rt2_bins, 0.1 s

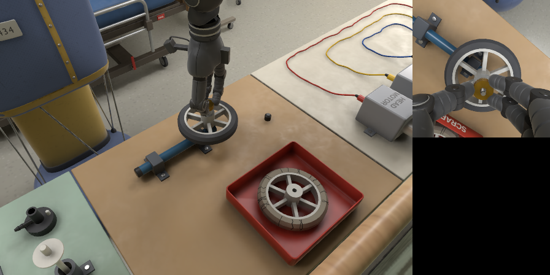R 609 222 886, 0 0 -100, -52 85 1, 18, tips 0 -21 176, 15 20 177, -15 19 177. Camera 1031 -122 1384, -52 41 -75, 64 76 -2

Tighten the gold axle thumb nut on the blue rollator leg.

0 128 128 128 128 128 90 250 128 128 128 128 128 128 128 128 128
